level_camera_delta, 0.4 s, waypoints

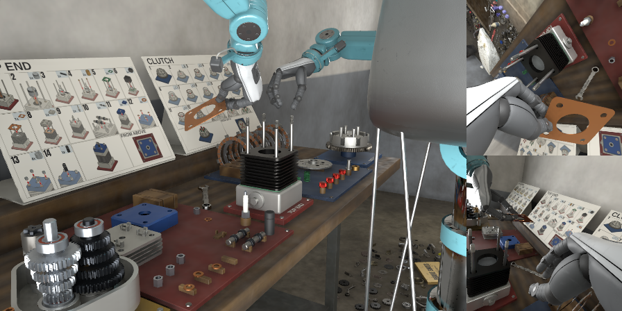R 133 129 1097, -14 86 -49, -98 -19 -5, 21, tips 15 29 125, 21 65 125, 4 65 125. L -26 103 925, -64 42 64, -72 -62 -31, 0, tips 11 -44 123, 21 -51 125, 5 -55 126. Base. Camera 340, 0 23 97, 100 1 0

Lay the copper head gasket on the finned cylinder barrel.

R500500500500500500499t501501500i500500500m500500500 L594480492490533546501t514456469i497530480m501522486 B500500500
